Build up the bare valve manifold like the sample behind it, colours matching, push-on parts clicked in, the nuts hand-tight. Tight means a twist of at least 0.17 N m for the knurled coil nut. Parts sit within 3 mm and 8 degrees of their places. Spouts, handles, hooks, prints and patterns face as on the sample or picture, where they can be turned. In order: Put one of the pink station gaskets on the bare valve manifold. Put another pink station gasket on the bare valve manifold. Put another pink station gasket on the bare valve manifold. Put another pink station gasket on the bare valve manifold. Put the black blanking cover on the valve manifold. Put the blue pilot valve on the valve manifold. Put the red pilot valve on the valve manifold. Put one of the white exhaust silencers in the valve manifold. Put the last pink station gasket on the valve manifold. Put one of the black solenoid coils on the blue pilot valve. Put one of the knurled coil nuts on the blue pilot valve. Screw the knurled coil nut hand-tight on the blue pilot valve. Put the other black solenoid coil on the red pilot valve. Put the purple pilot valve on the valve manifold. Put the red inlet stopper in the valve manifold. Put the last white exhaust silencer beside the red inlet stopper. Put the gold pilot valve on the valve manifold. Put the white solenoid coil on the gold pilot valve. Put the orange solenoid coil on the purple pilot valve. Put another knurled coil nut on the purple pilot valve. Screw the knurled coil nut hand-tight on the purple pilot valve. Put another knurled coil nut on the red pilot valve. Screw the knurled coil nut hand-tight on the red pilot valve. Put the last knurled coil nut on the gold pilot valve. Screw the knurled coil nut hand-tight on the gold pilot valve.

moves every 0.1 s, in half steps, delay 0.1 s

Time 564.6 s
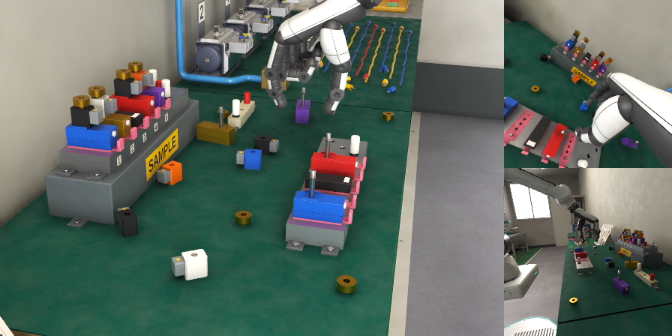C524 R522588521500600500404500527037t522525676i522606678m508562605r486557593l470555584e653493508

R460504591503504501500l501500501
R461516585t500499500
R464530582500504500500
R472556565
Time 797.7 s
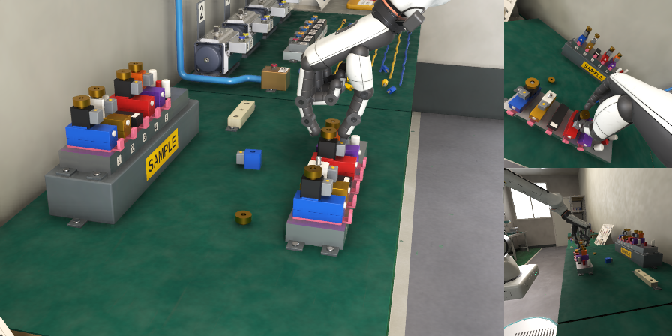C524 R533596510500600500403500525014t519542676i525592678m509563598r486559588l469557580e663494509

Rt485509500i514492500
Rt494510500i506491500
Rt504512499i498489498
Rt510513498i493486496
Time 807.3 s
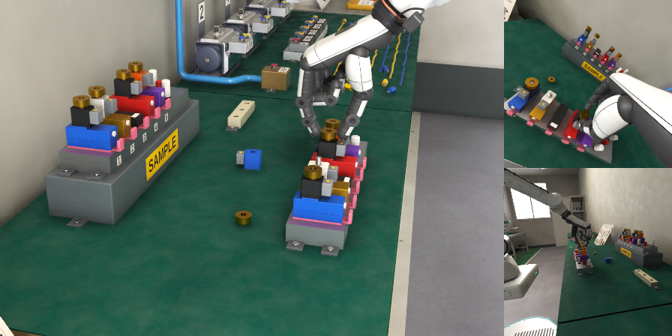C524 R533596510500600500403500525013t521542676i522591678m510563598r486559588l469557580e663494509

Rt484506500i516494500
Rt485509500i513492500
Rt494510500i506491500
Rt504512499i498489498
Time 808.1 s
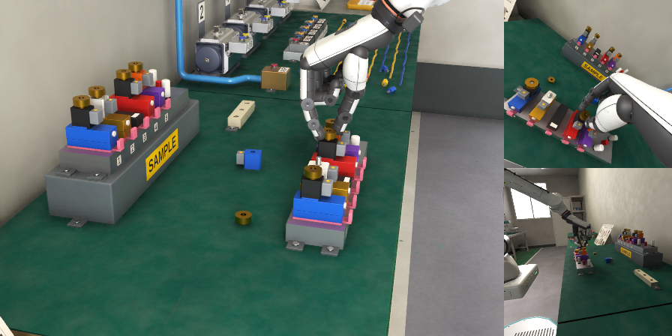C524 R533596510500600500403500525000t505554676i537581679m509563598r486559588l469557580e662494509

Rt512507498i494491496
Rt513508497i493491495
Rt514509496i493490495
Rt513511496i493489495
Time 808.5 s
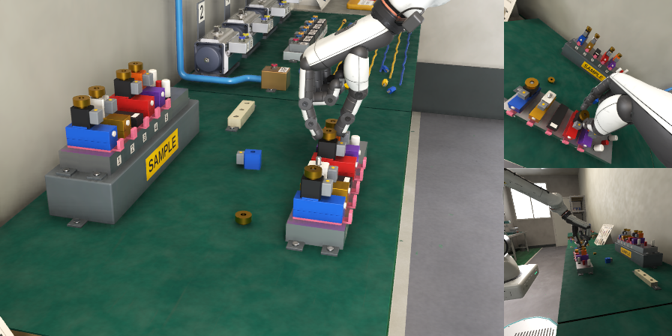C524 R533596510500600500403500524003t510549677i533584679m509563598r486559588l469557580e662494509

Rt513512496i495487496
Rt511514496i496486496
Rt504500500i497500500
Rt501497500i499502500
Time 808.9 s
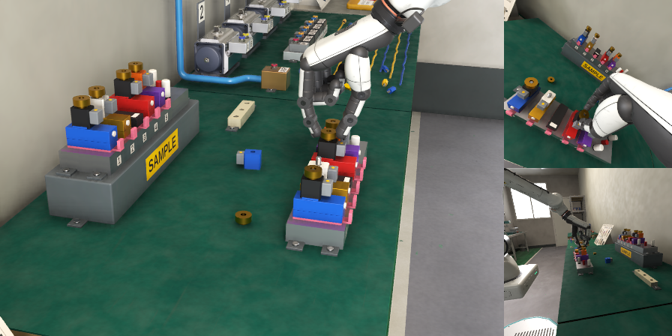C524 R533597510500600500403500525008t522546677i522588679m509563598r486559588l469557580e662494509

Rt499495499i500504499
Rt497497499i503502499
Rt491500500i509500500
Rt485505500i514496500
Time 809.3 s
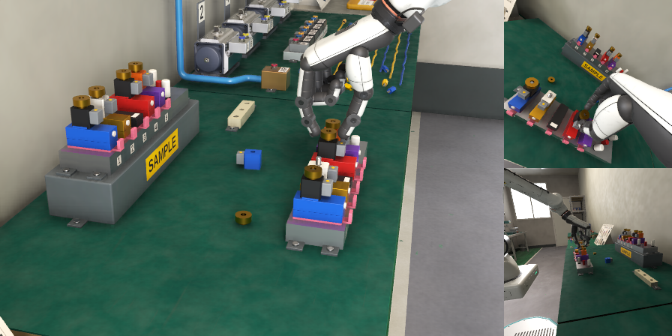C524 R533596510500600500403500525014t521542676i523591678m510563598r486559588l469557580e663494509

Rt484508500i515492500
Rt490509500i509491500
Rt500510500i501490499
Rt508513499i495488497
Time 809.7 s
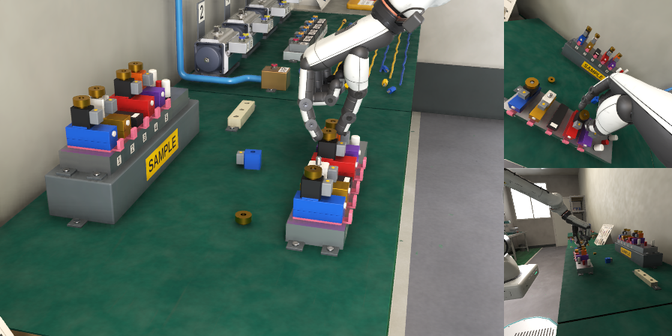C524 R533596510500600500403500524002t503550676i540583678m509563598r486559588l469557580e663494509

Rt510513498i493487496
Rt511507499i495491497
Ri495491497
Rt512507498i494491496
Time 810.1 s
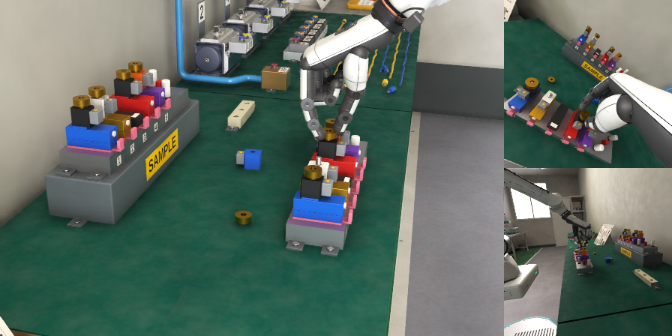C524 R533596510500600500403500524000t507553677i537581679m509563598r486559588l469557580e662494509

Rt512508497i493491496
Rt513509497i493490496
Rt512510496i493489495
Rt512512496i494488496
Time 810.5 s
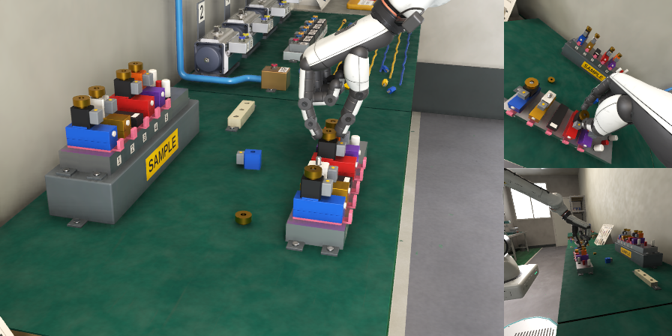C524 R533596510500600500403500524004t513549677i531585679m509563598r486559588l469557580e662494509

Ri495487496
Rt509514496i498487496
Rt502498499i498501499
Rt500495499i499504499
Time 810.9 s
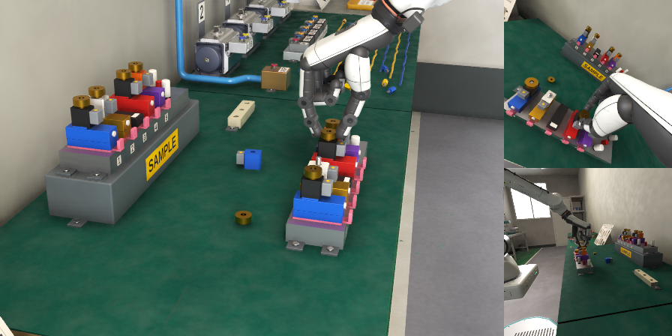C524 R533597510500600500403500525008t522546677i522587679m509563598r486559588l469557580e663494509

Rt499496499i501504499
Rt493498500i506502500
R501500502t487503500i513498500
Rt483507500i516494500
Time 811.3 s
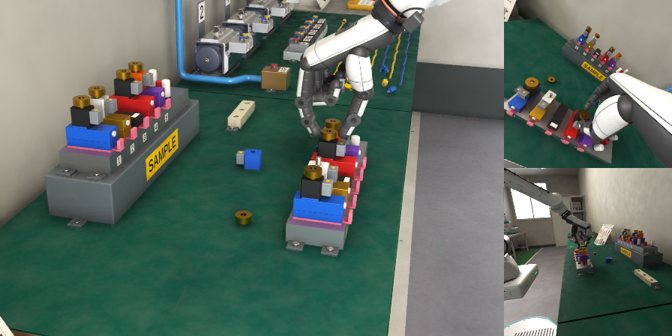C524 R533596510500600500403500524014t518542676i526591678m509563598r486559588l469557580e663494509

Rt487509500i512491500
Rt496510500i504491500
Rt505512499i496488498
Rt510513498i493487496
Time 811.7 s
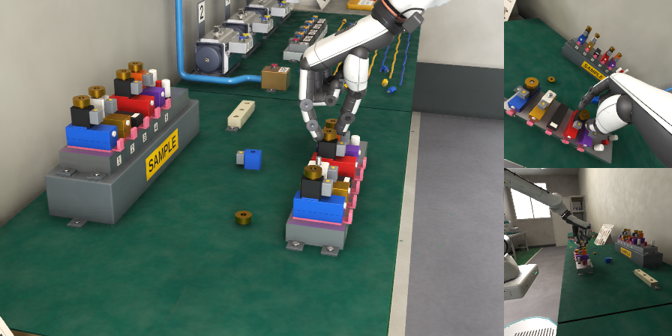C524 R533597510500600500403500525000t504552676i540582678m509563598r486559588l469557580e662494509

Rt511508499i494490497
Rt512507499
Rt512506499i495491497
Rt513507498i494491496
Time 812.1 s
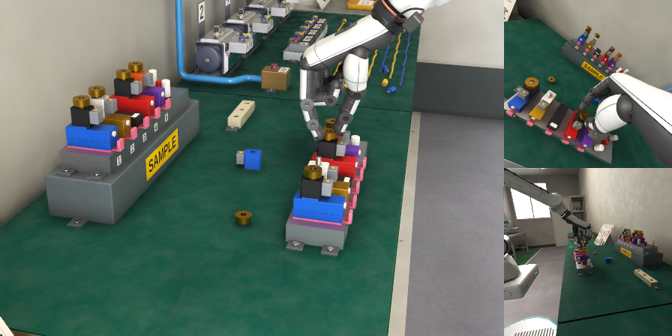C524 R533597510500600500403500524000t507553676i536582679m509563598r486559588l469557580e662494509

Rt513508497i493490495
Rt514510496i493489495
Rt513511496i493488495
Rt512512496i494487496
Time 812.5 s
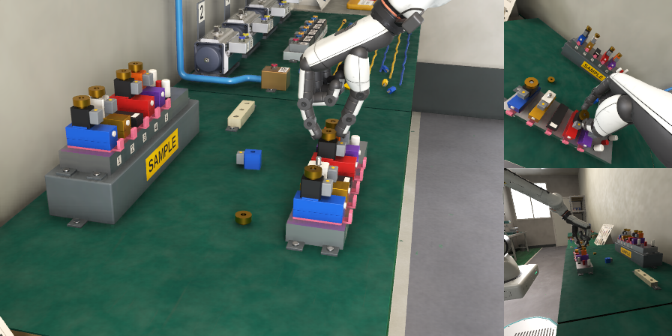C524 R533597510500600500403500525006t514547676i529587679m509563598r486559588l469557580e662494509

Rt510514496
Rt503499500i498500500
Rt500496500i499503500
Rt499495500i500504500
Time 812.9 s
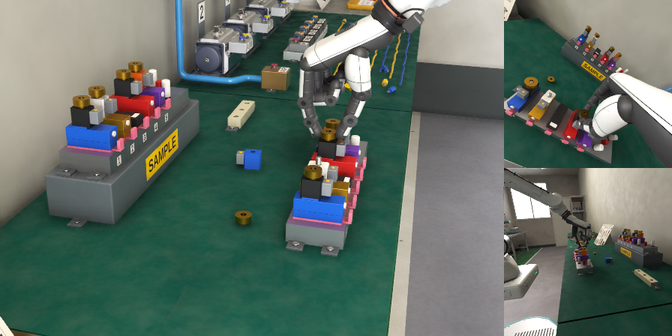C524 R533597510500600500403500525009t522545677i522589679m509563598r486559588l469557580e662494509

Rt496497499i504502499
Rt489500500i510499500
Rt484506500i515495500
Rt484509500i514492500
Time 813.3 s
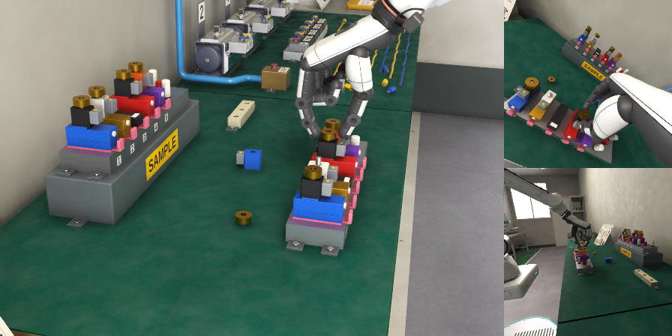C524 R533597510500600500403500524013t515542676i529590679m509563598r486559588l469557580e662494509

Rt492510499i508492499
Rt502511499i500490498
Rt509512499i494487497
Rt510512499i493487497
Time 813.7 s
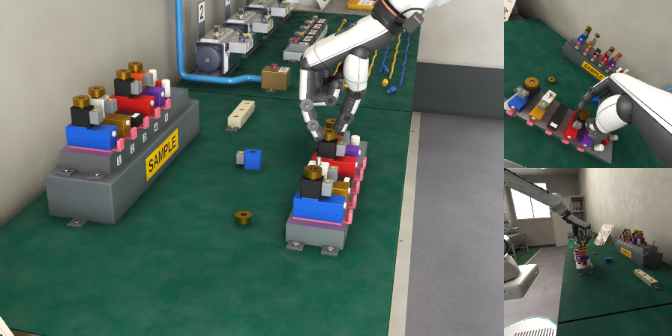C524 R533597510500600500403500525000t505554676i539581678m509563598r486559588l469557580e662494509

Rt511507499i495491497
Rt512506499i495492497
Rt512506498i494492496
Rt512507498i493491496
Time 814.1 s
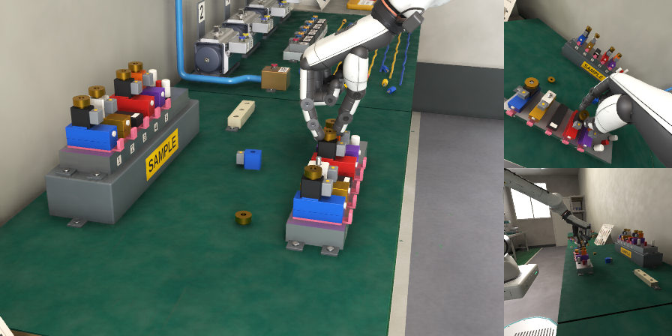C524 R533596510500600500403500524000t508552677i536582679m509563598r486559588l469557580e662494509

Rt513509497i493490496
Rt513510496i493489495
Rt512512496i494488496
Rt511513496i495487496
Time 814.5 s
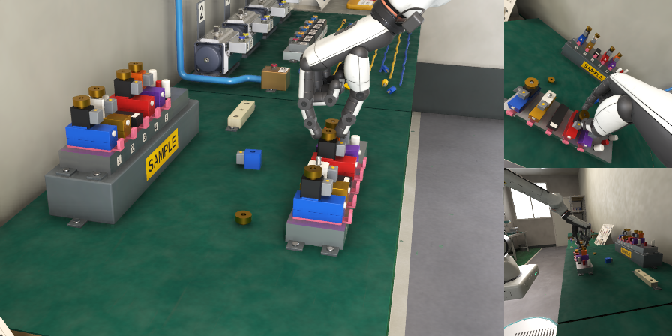C524 R533597510500600500403500525007t516547677i527587679m509563598r486559588l469557580e662494509

hold
Rt502498499i498502499
Rt500495499i500504499
Rt498496499i502504499
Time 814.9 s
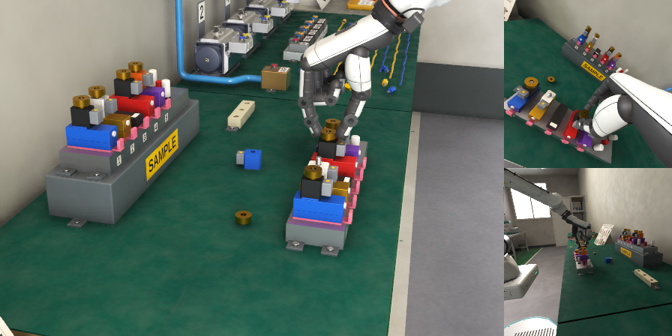C524 R533597510500600500403500525010t521544677i522589678m510563598r486559588l469557580e663494509

Rt492499500i507501500
Rt486504500i514497500
Rt483508500i515493500
Rt489509500i511491500
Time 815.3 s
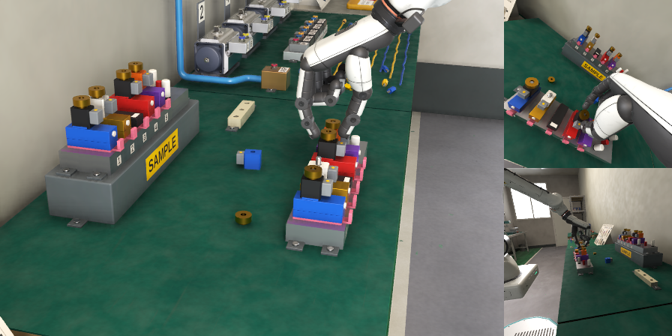C524 R533597510500600500403500524011t511544676i533590678m509563598r486559588l469557580e662494509

Rt498510499i503490499
Rt507512499i496488498
Rt511513498i493486496
Rt511508500i493490497
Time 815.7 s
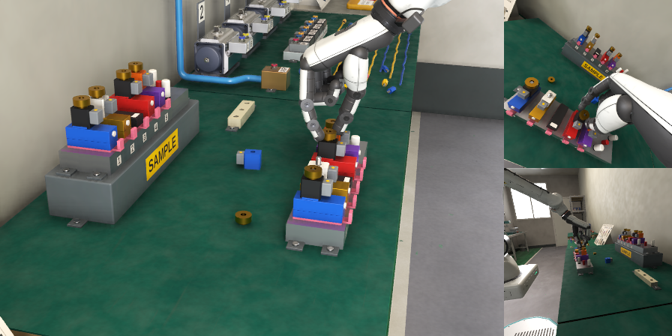C524 R533597510500600500403500525000t505553676i539581678m509563598r486559588l469557580e662494509

Rt511507499
Rt512507498i494490496
Rt513508498i494490496
Rt513509497i493489495
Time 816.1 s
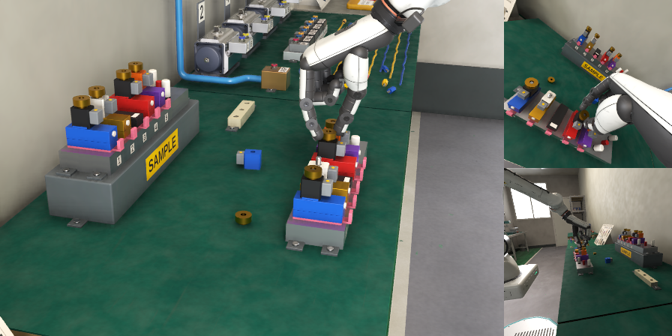C524 R533596510500600500403500524002t509550677i535584679m509563598r486559588l469557580e662494509

Rt512510496i493488495
Rt512512496i494488495
R502500499t510513496i495487496
Rt508514496
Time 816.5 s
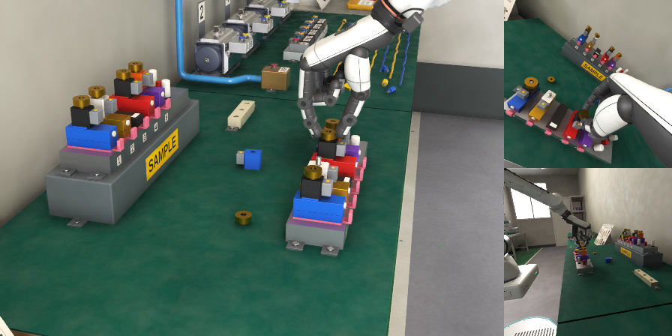C524 R533597510500600500403500525007t518547677i527587679m509563598r486559588l469557580e662494509

Rt502498500i498501500
Rt500495499i499503499
Rt499495499i500504499
Rt495497500i505502500
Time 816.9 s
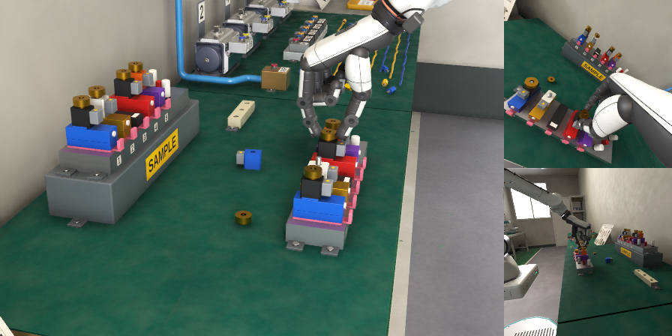C524 R533597510500600500403500525011t521544676i522590678m510563598r486559588l469557580e662494509

Rt488501500i511499500
Rt484506500i516494500
Rt485509500i513492500
Rt494510500i506491500
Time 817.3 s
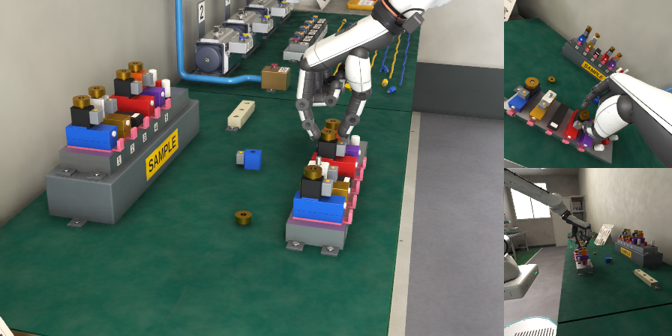C524 R533597510500600500403500524009t507545676i536588678m509563598r486559588l469557580e662494509

Rt504512499i498489498
Rt510513498i493487496
Rt512508499i494490497
hold
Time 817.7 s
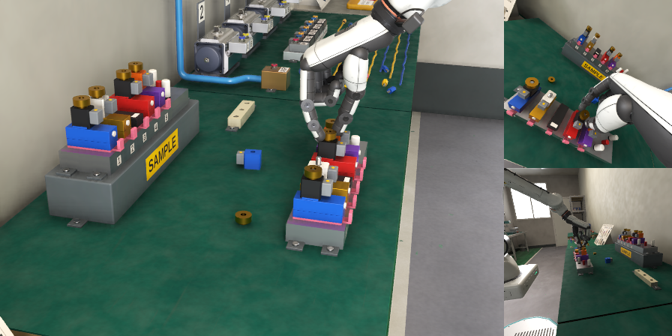C524 R533597510500600500403500525000t505554676i537581678m509563598r486559588l469557580e662494509

Rt511507499i495491497
Rt511507498i494491496
Rt512508497i493490495
Rt513509496i493490495
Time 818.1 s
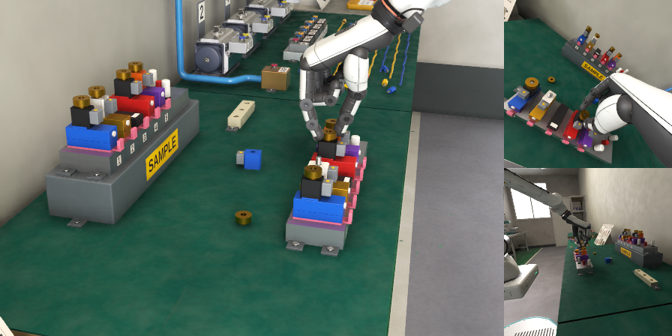C524 R533597510500600500403500524002t509550677i533584679m509563598r486559588l469557580e662494509

Rt513510496i493489495
Rt513512496i494488496
hold
Rt504500500i497500500
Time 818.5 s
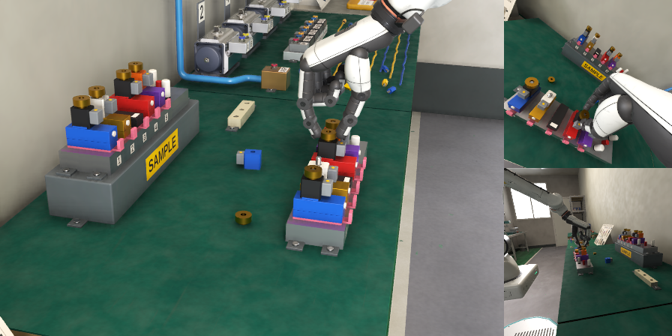C524 R533597510500600500403500525008t519546676i524588678m509563598r486559588l469557580e662494509

Rt502497500i499502500
Rt501496500i500504500
Rt498497499i502502499
Rt491500500i509500500
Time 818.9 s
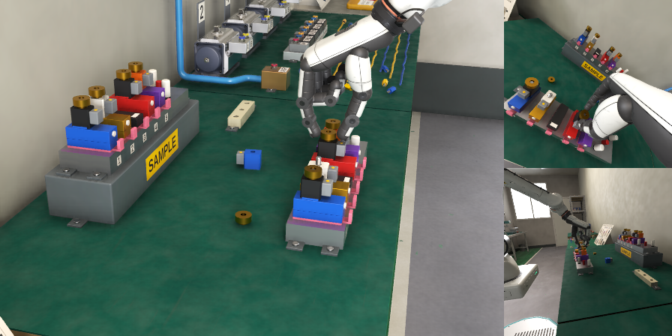C524 R533597510500600500403500525013t521543677i522591679m510563598r486559588l469557580e662494509

R501500502t485504500i514496500
Rt484508500i515492500
Rt490509499i509491499
Rt500511499i501490498
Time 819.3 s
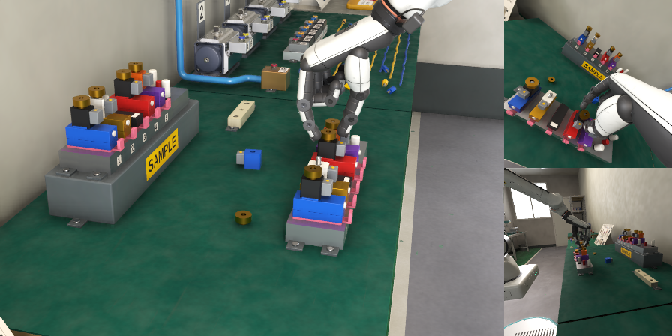C524 R533597510500600500403500524006t505547676i538586679m509563598r486559588l469557580e662494509

Rt508513499i495488497
Rt511513499i493486497
Rt511507499i494490497
Rt512507499
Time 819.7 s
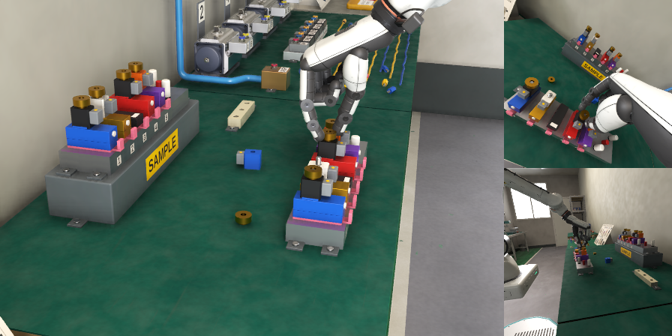C524 R533597510500600500403500525000t505554676i538582678m509563598r486559588l469557580e662494509

Rt513507498i494490496
Rt512508497i493490495
Rt512509496i493489495
Rt511511496i493488495
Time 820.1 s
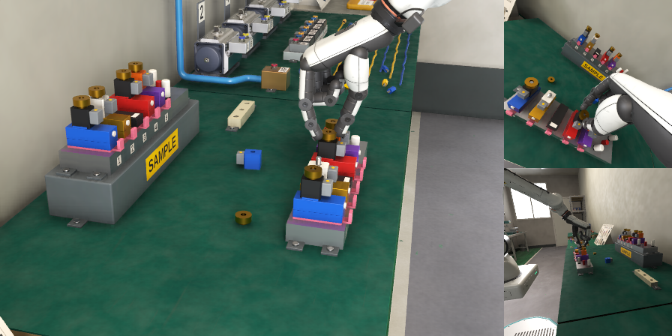C524 R533597510500600500403500525004t512549677i532585679m509563598r486559588l469557580e662494509

Rt511512496i494487496
Rt510513496i495487496
hold
Rt501498500i498501500
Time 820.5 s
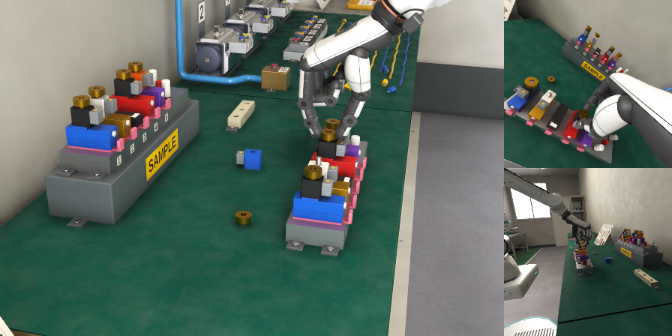C524 R533597510500600500403500525007t520547677i524587679m509563598r486559588l469557580e662494509

Rt500495500i500504500
Rt498495500i501504500
Rt493497500i506502500
Rt486502500i512498500
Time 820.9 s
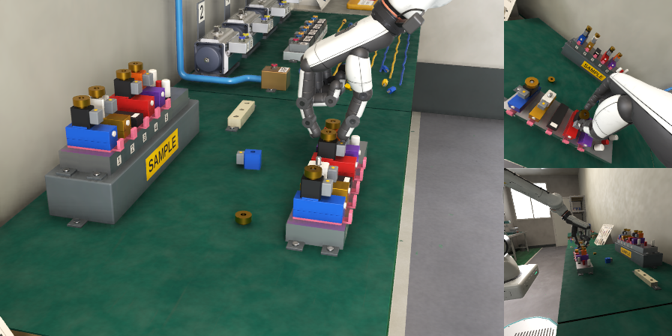C524 R533597510500600500403500525014t521542677i523591679m510563598r486559588l469557580e662494509

Rt483507500i515493500
Rt487510499i512491499
Rt497510499i505491499
Rt506512499i497489498
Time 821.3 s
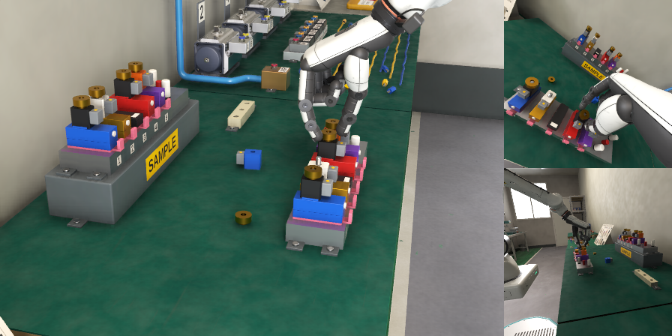C524 R533597510500600500403500524003t503549676i539584678m509563598r486559588l469557580e662494509

Rt511513499i494487497
Rt511507500i494490497
hold
Rt511506498i494491496
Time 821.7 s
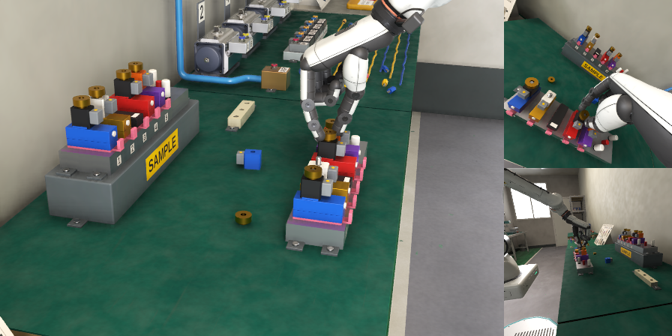C524 R533597510500600500403500525000t506554676i537581679m509563598r486559588l469557580e662494509

Rt512507498i493491496
Rt513508497i493491496
Rt514509496i493490495
Rt514511496i494488495
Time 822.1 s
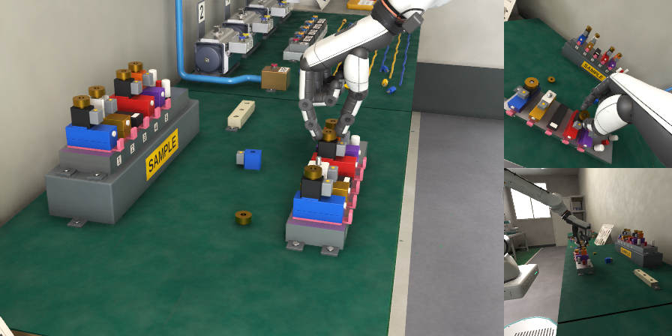C524 R533597510500600500403500524004t511549677i531585679m509563598r486559588l469557580e662494509

Rt512512496i494487495
Rt510514496
Rt504499500i497500500
Rt501497500i499503500
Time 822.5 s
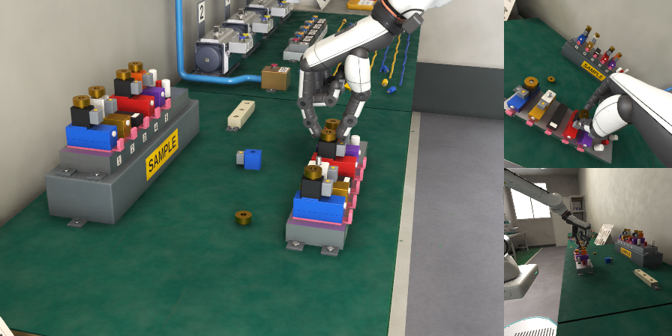C524 R533597510500600500403500525008t521546677i522588678m509563598r486559588l469557580e662494509

Rt500495500i500504500
Rt496497499i504502499
Rt489500500i510499500
Rt484506500i515495500
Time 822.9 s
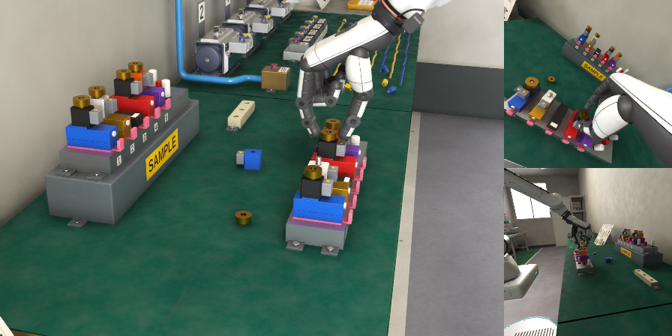C524 R533597510500600500403500525014t519542676i524591678m510563598r486559588l469557580e662494509

Rt485509500i515492500
Rt492510499i508491499
Rt502511499i500489498
Rt509513499i494487497
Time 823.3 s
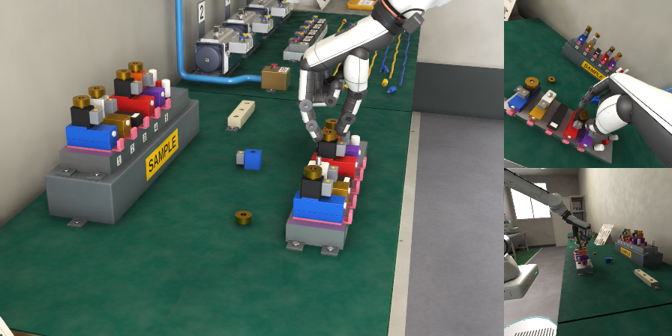C524 R533597510500600500403500524000t503551676i540583678m509563598r486559588l469557580e662494509

Rt510512499i493487497
Rt511507499i494491497
Rt512507499
Rt512507498i494491496
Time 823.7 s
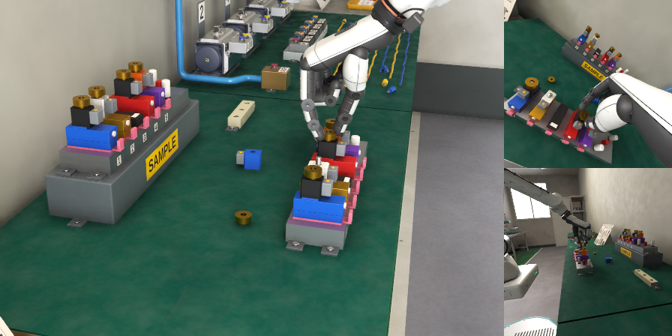C524 R533597510500600500403500524000t507553677i536582679m509563598r486559588l469557580e662494509

Rt512508497i493490496
Rt512509496i492490495
Rt512510496i493489495
Rt511512496i494488496
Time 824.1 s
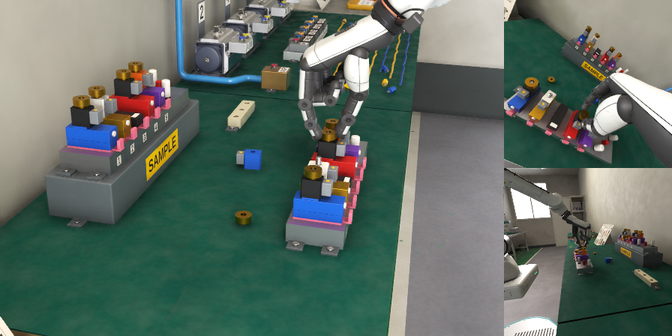C524 R533597510500600500403500524005t513548677i531585679m509563598r486559588l469557580e662494509

Rt510513496i496487496
hold
Rt501497499i498502499
Rt500495500i500504500
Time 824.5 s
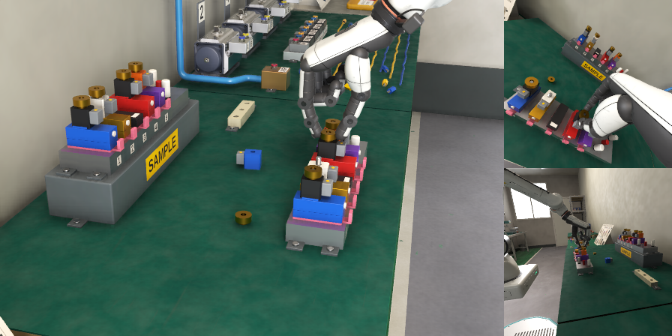C524 R533597510500600500403500525008t522546677i522587679m509563598r486559588l469557580e662494509

R502500499t498496500i502504500
Rt492499500i508501500
Rt485503500i513497500
Rt483508500i515493500
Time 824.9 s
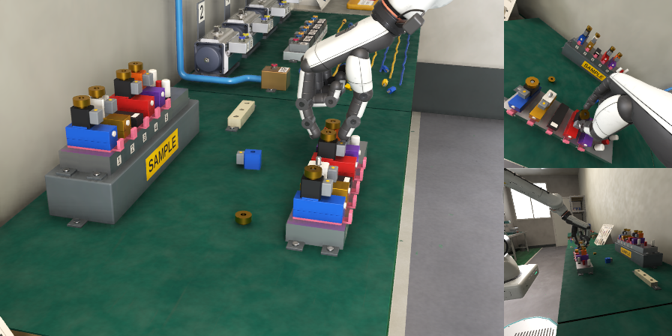C524 R533597510500600500403500525014t519542677i525591678m509563598r486559588l469557580e662494509

Rt488509500i510491500
Rt498510499i503491499
Rt507512498i496488497
Rt511513498i493486496
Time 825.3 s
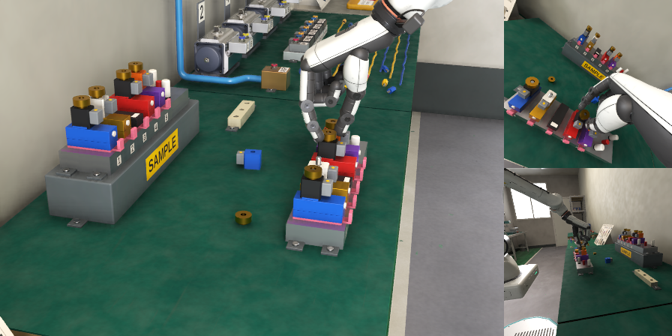C524 R533597510500600500403500524000t503551677i540583679m509563598r486559588l469557580e662494509

Rt511507500i494490497
Rt512506500
Rt513506498i495491496
Rt513507498i494491496
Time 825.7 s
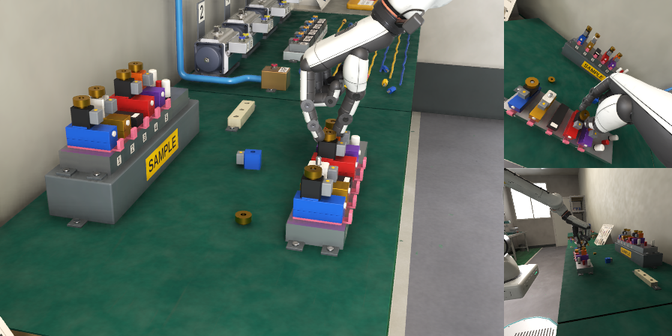C524 R533597510500600500403500524000t506553677i536582679m509563598r486559588l469557580e662494509

Rt513508497i492490495
Rt513509497i492489496
Rt513511496i493488495
Rt512513496i495486496
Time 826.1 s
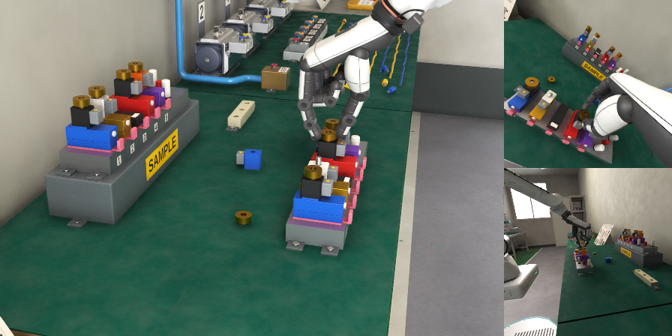C524 R533597510500600500403500524007t514547677i527587679m509563598r486559588l469557580e662494509

Rt510514496
Rt503499499i498500499
Rt500496499i500503499
Rt499495499i501504499
